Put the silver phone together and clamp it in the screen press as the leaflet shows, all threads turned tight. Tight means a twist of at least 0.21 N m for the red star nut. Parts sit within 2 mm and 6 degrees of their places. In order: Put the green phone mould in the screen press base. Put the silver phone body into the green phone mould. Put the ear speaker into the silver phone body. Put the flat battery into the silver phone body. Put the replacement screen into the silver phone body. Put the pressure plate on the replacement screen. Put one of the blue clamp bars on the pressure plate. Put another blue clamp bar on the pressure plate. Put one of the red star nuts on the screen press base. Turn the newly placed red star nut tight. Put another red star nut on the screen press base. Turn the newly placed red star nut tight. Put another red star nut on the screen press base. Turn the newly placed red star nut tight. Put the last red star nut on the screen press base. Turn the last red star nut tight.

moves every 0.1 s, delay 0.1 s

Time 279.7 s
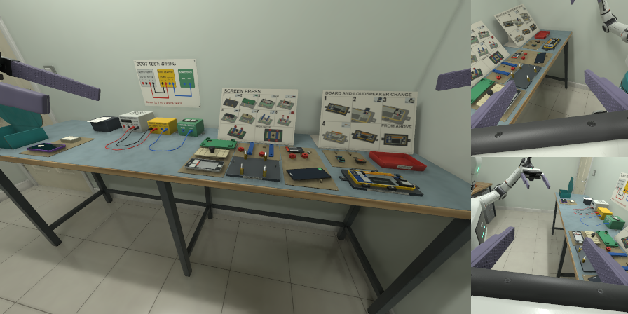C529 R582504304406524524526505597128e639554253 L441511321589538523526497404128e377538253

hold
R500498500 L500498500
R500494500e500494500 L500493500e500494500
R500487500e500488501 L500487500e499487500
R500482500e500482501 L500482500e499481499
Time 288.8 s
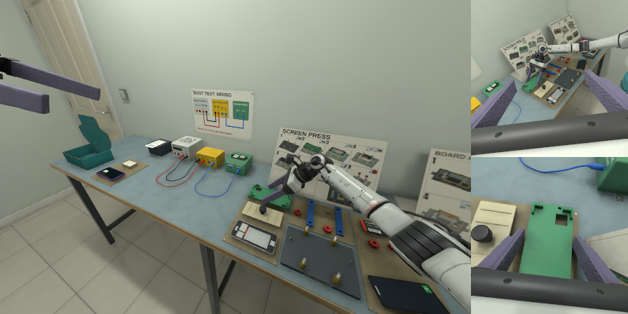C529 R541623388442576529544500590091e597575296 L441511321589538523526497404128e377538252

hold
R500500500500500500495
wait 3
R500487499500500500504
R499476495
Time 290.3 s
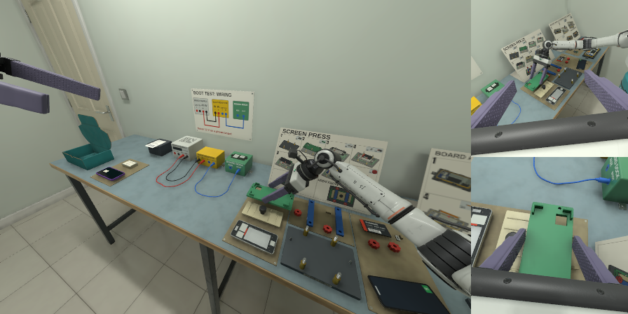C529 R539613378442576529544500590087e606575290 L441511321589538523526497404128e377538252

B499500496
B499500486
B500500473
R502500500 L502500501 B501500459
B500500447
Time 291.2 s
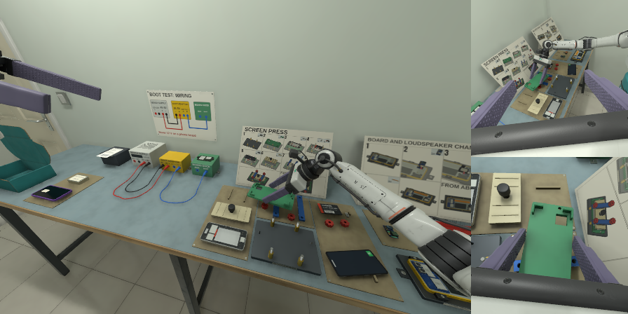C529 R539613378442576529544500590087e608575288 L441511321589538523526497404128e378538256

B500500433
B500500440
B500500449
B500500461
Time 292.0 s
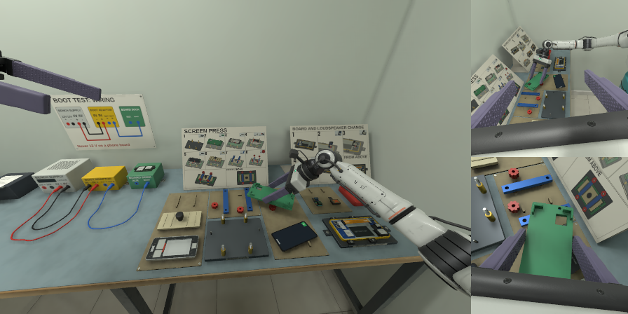C529 R539613378442576529544500590087e606575290 L441511321589538523526497404128e376538253

hold
hold
R494494490500497500500
R486488479500493500500
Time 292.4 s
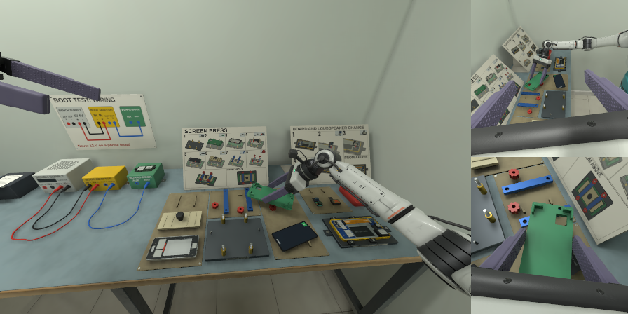C529 R539613378442576529544500590087e606575290 L441511321589538523526497404128e376538252

R480486469500489500500
R475487462500486500500
R473488459500485500500
R472489457499485501500
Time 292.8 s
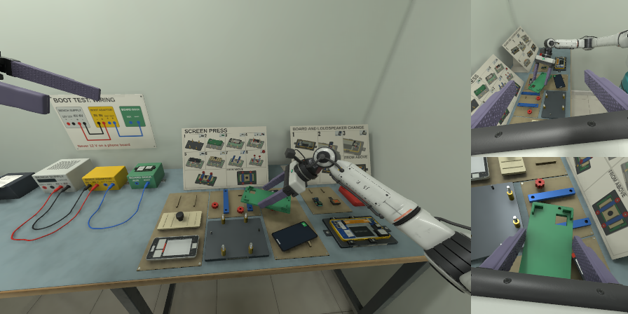C529 R530608366439576520530499595087e608575289 L441511321589538523526497404128e376538252

R472491457499484501500
R473494458500484500500
R475498462500486500500
R479501468499489501500
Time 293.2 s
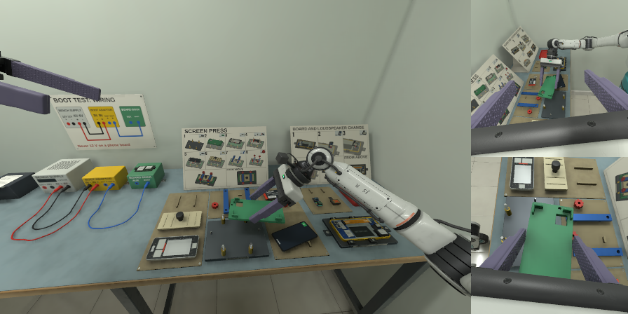C529 R518604347436576505507499600087e607576289 L441511321589538523526497404128e376538252

R487504479499493500500
R494506490500496500500
hold
hold
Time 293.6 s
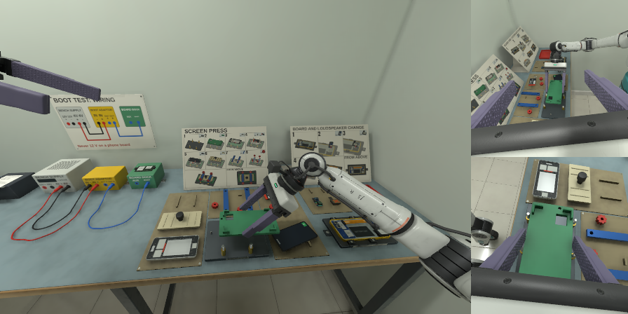C529 R511606337435576497495499600087e606578289 L441511321589538523526497404128e377538252

hold
hold
R487504501
R476510502500499500500
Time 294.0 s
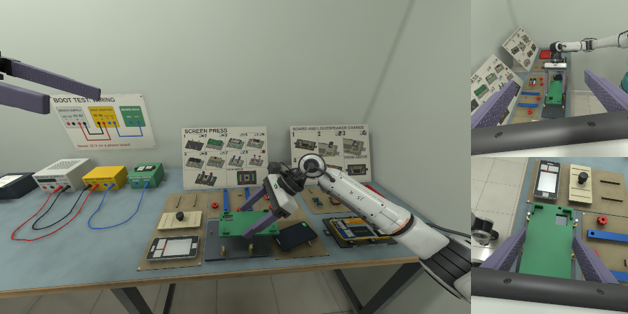C529 R511606337435576497495499600087e606578289 L441511321589538523526497404128e376538252

R477519502
R485524501
R493521500
R498513500
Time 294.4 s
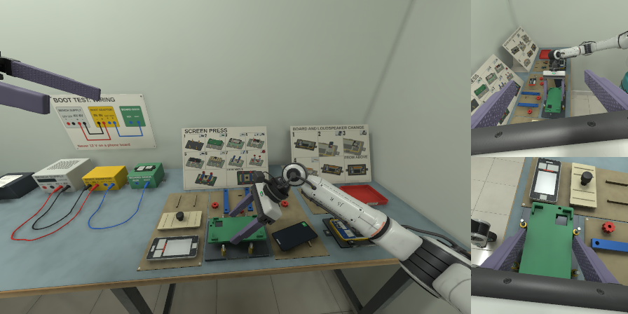C529 R502615338435576496493500600087e599581291 L441511321589538523526497404128e376538252

R500507500
hold
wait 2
R500501500
R501503500
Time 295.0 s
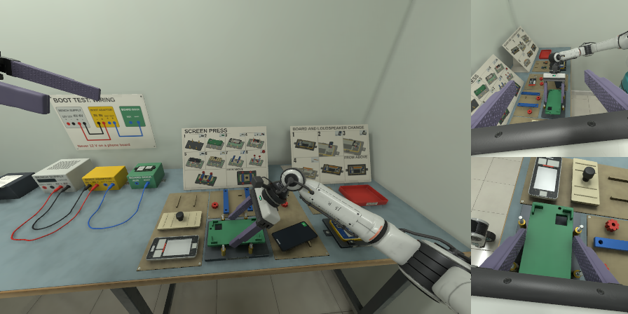C529 R502618338435576496493499600087e599583290 L441511321589538523526497404128e376538252

R501504500
R500504500
R500504500
R500505499
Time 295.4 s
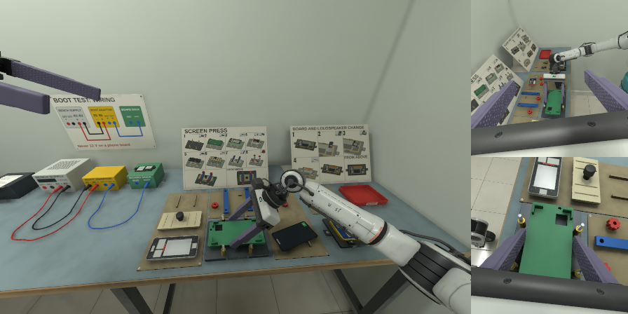C529 R502619338435576496494499600087e599583290 L441511321589538523526497404128e376538252

R500505499
R500505500
R500504500
R500502500
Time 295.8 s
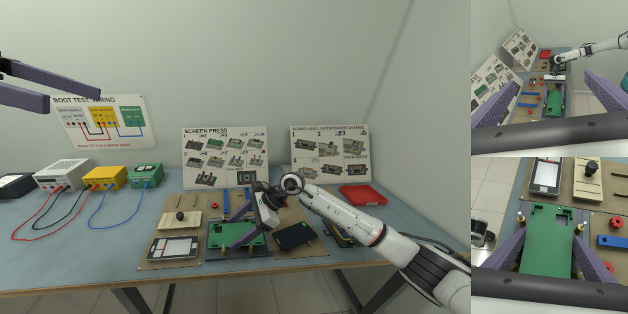C529 R502622338435576496493499600087e599584289 L441511321589538523526497404128e376538252

R500501500
hold
hold
R500500500500500500510
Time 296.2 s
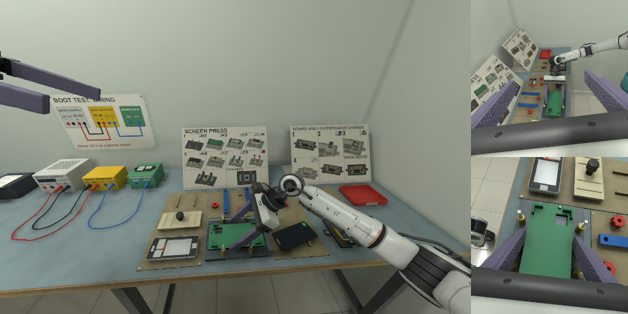C529 R502623338435576496493499600087e599584289 L441511321589538523526497404128e376538252

R500500500500500500509
hold
hold
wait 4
R500487500
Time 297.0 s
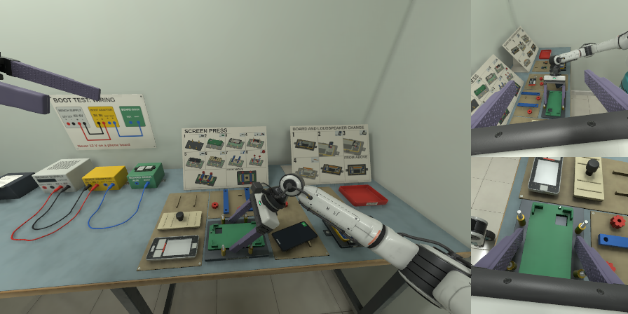C529 R502623338435576496493499600096e599584289 L441511321589538523526497404128e376538252

R500473500
R497467499
R491469498500500500496
R475480495
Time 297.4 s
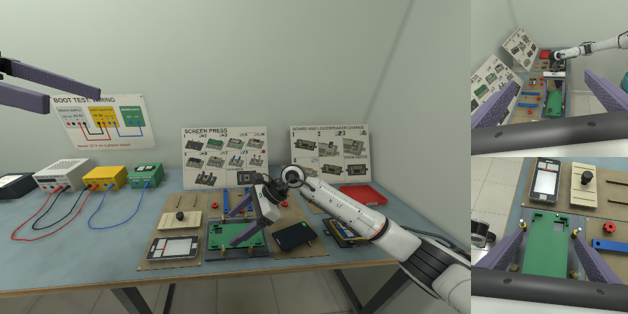C529 R501613338435576496494499600096e599581291 L441511321589538523526497404128e376538252

R460493491
R452502489499501499500
R449506489
R448509488
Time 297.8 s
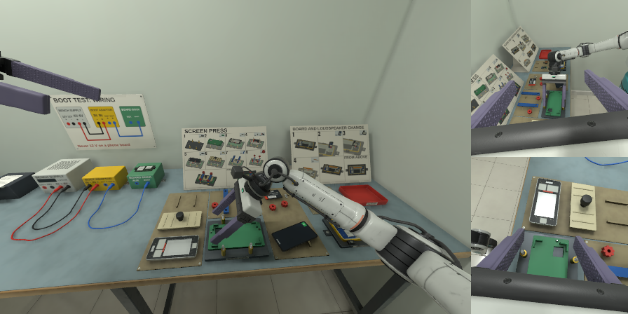C529 R486608334436577496494500600092e588580297 L441511321589538523526497404128e377538252

R449512488e460508504
R453514490501501500500
R460515491
R474513494
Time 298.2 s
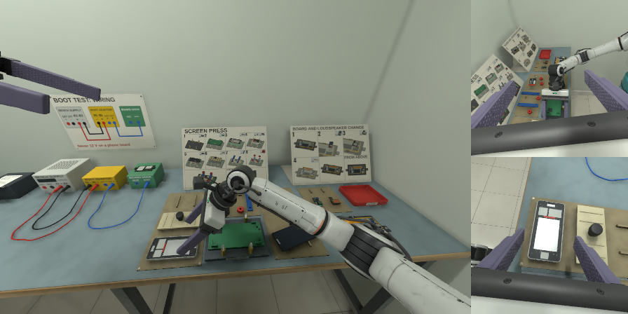C529 R463613329436577496494500600092e571582300 L441511321589538523526497404128e377538252

R488510497
R496505500
hold
hold
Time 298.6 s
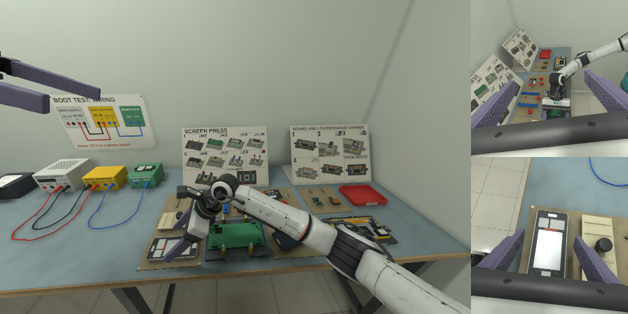C529 R456617328436577497495500600092e565583299 L441511321589538523526497404128e376538252

hold
R495507500499500500495
R490514501
R492513501500499500500
R497508501
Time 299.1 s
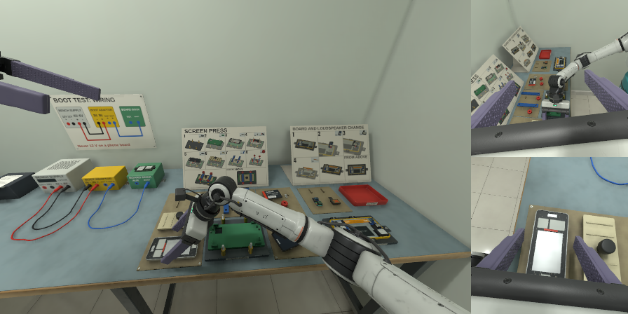C529 R453621328436577496495501600092e563584299 L441511321589538523526497404128e376538252

R499504500500500500495
hold
R500501500500500500494
R500500500
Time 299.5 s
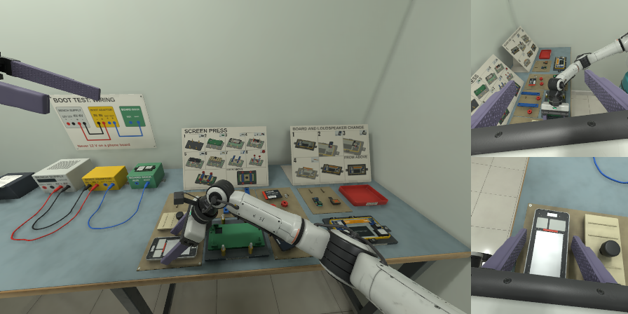C529 R453623328436577496494501600084e562585298 L441511321589538523526497404128e377538252

R500500500500500500495
hold
R500500500501500500495
hold
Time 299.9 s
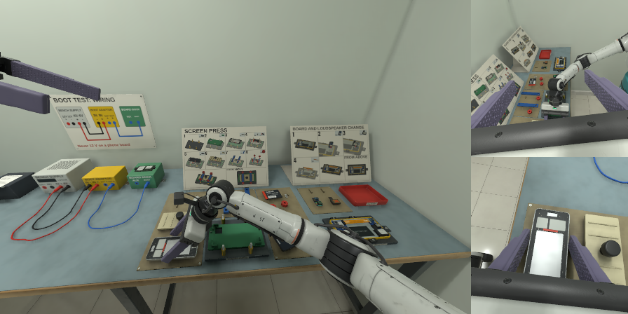C529 R453623328436577496494501600073e562585298 L441511321589538523526497404128e377538252

hold
hold
R500500500499500500495
hold
hold
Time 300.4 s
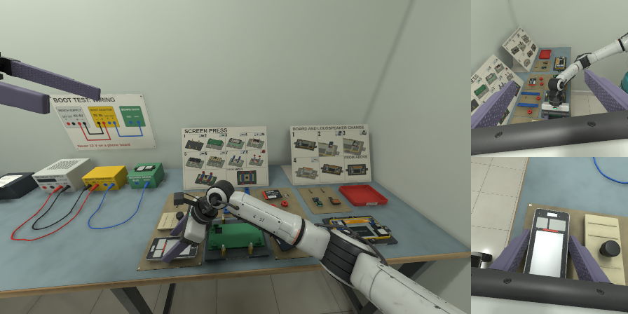C529 R453623328436577496494500600072e562585298 L441511321589538523526497404128e376538252

R500487500
R502474500
R511472502
R523477505
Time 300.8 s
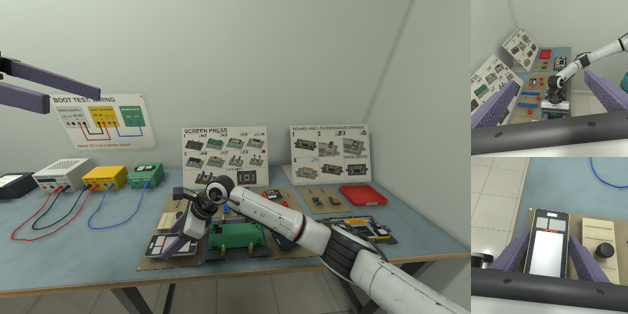C529 R453618328436577496494500600072e562582300 L441511321589538523526497404128e377538252

R537482508
R547488509
R551493510500499500500
R552497510e537502491
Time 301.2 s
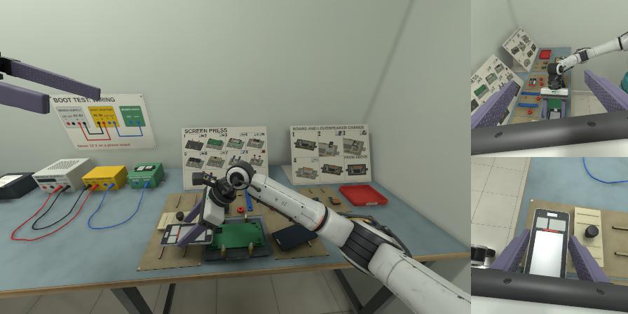C529 R468609331436577496495500600072e575580300 L441511321589538523526497404128e377538252

R551501511
R550505510
R546511509
R538516507
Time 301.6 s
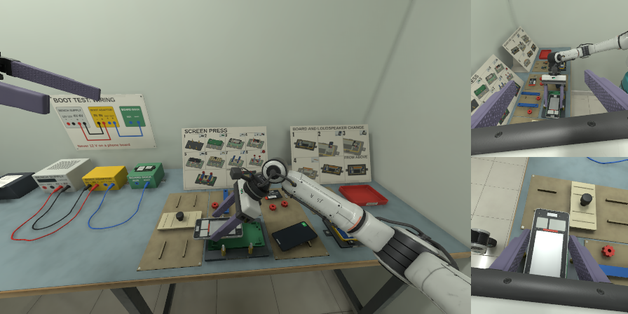C529 R491610336436577496494500600072e591580295 L441511321589538523526497404128e376538252

R522516505
R509512502
R502506500
hold
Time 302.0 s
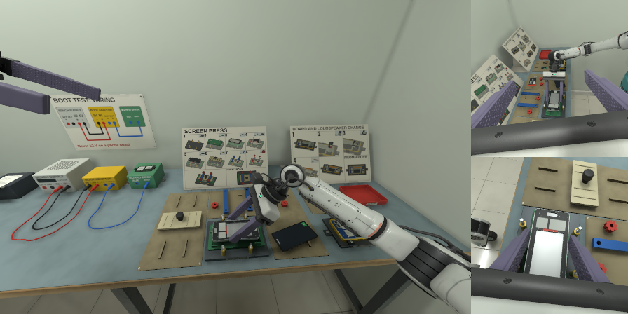C529 R502615338436577496493500600072e598582291 L441511321589538523526497404128e376538252

hold
R500500500500499500500
hold
hold
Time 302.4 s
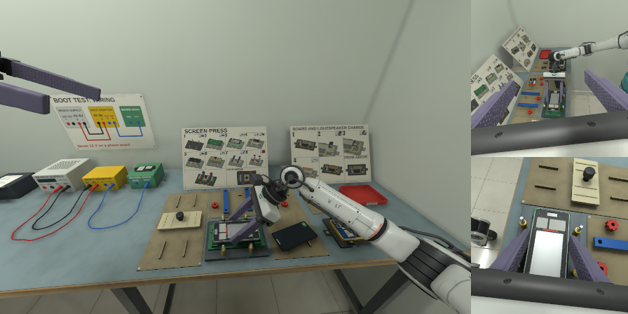C529 R502616338437577495493500600072e599582291 L441511321589538523526497404128e376538252

R499501500
R499503501
R500504500
R500504500
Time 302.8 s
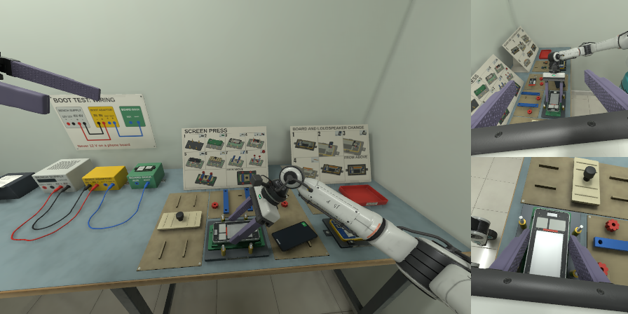C529 R502617338437577495493500600072e598582291 L441511321589538523526497404128e376538252

R500504500
R500504500
R500505500
R500505500
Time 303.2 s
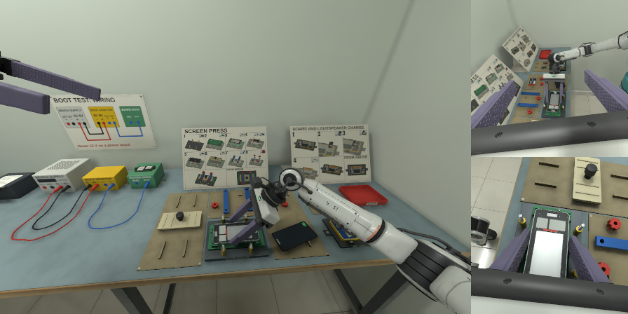C529 R502619338437577495493500600072e598583291 L441511321589538523526497404128e377538252

R500504500
R500503500
hold
hold
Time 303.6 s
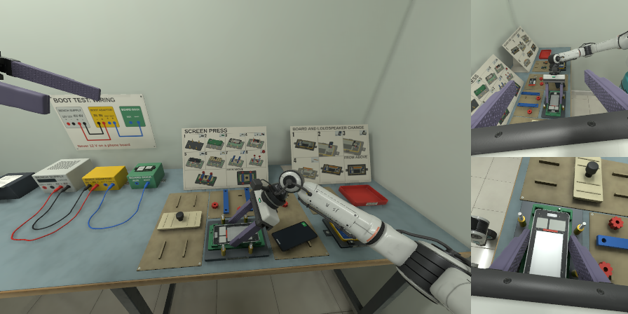C529 R502621338436577495493500600072e598584290 L441511321589538523526497404128e376538252

hold
hold
R500500500500500499510
R500500500500500499508
hold
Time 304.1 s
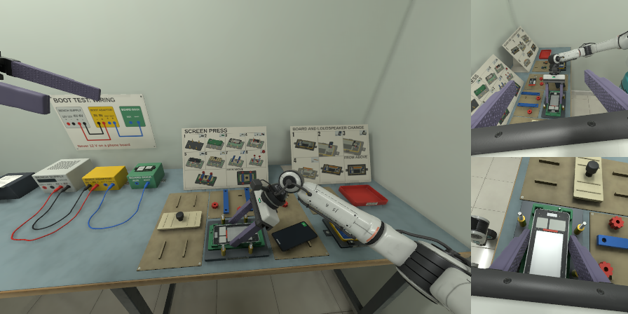C529 R502621338437577495493500600072e598583290 L441511321589538523526497404128e376538252

hold
hold
R500500500
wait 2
R500488500
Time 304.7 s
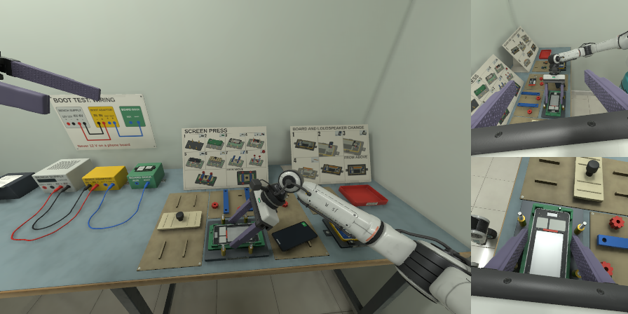C529 R502621338437577495493500600080e598583290 L441511321589538523526497404128e376538252

R500475500
R500468500
R500468500
R500476500
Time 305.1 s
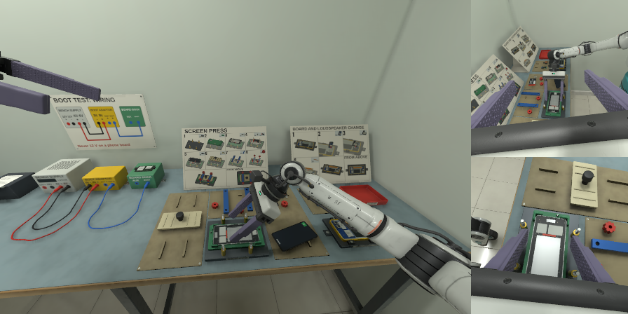C529 R502612338437578495493500600080e598580293 L441511321589538523526497404128e376538252

R500486500
R500494500
hold
hold
